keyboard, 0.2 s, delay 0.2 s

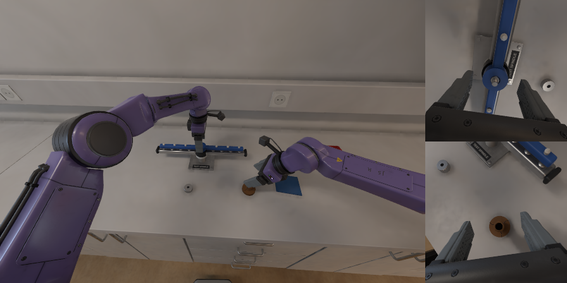R 151 465 328, -44 85 30, 57 0 82, 80. L -53 453 488, 0 100 0, -6 0 -100, 76. Base. Camera 572, 0 67 74, 100 0 0

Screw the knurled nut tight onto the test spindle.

L> a13 f2 s42 e8
